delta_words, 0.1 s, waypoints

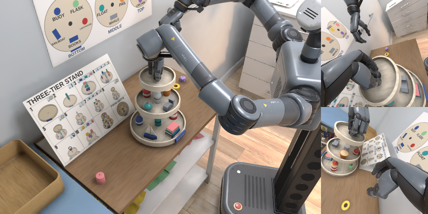R 40 666 1164, 0 100 0, -88 0 -47, 42, tips 17 18 124, 26 76 125, 6 76 125, -13 40 67. L -11 674 918, 0 100 0, -8 0 -100, 24, tips 18 -25 124, 25 -65 125, 6 -67 125, -14 -60 121. Base. Camera 970, 0 68 74, 100 0 0

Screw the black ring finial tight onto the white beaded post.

R near 1 ccw 1 tipleft 1 open 1t500500500i500500500m500501500r500500500 L left 1 up 1 near 2 ccw 1 open 6t500503500i500498500m500496500r500495500 B500500500
